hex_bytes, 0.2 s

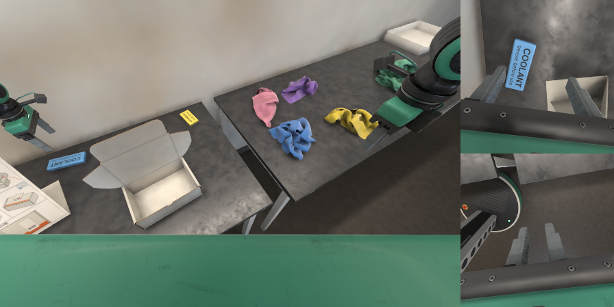R 336 325 261, 1 100 -2, 87 0 50, 24. L -684 515 424, 4 100 1, 43 -1 -90, 88. Base. Head 0 55. Camera 1498, 0 82 57, 100 0 0

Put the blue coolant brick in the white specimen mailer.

7FB802800800800800C7D64B7019B87F279D8E833A800800800800800
